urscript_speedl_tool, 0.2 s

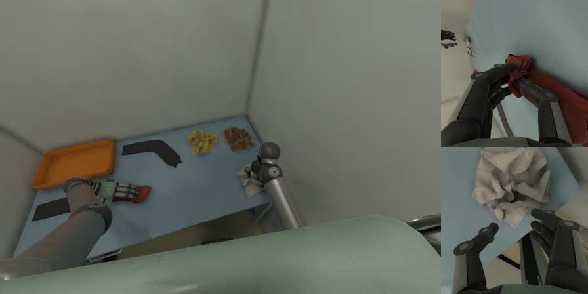R 177 720 328, -1 100 1, 90 1 -44, 57, tips 0 -38 145, 23 37 147, 0 37 147, -23 37 147. L -431 792 277, 80 60 7, -59 80 -4, 3, tips 0 7 143, 23 -6 145, 0 -13 147, -23 -5 145. Base. Head -9 54. Camera 1625, 0 81 58, 100 0 0

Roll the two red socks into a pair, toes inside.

speedl(in_tool([0.000, 0.000, 0.000, 0.00, 0.00, 0.00]), a=5) # right
rq_move(139) # right
set_thumb([0.000, 0.000, 0.000]) # right
set_index([0.000, 0.000, 0.000]) # right
set_middle([0.000, 0.000, 0.000]) # right
set_ring([0.000, 0.000, 0.000]) # right
speedl(in_tool([-0.007, 0.020, -0.011, 0.06, -0.06, -0.06]), a=5) # left
rq_move(255) # left
set_thumb([0.000, 0.000, 0.000]) # left
set_index([0.000, 0.000, 0.000]) # left
set_middle([0.000, 0.000, 0.000]) # left
set_ring([0.000, 0.000, 0.000]) # left
set_base([0.000, 0.000, 0.00])
set_head([0.00, 0.00])
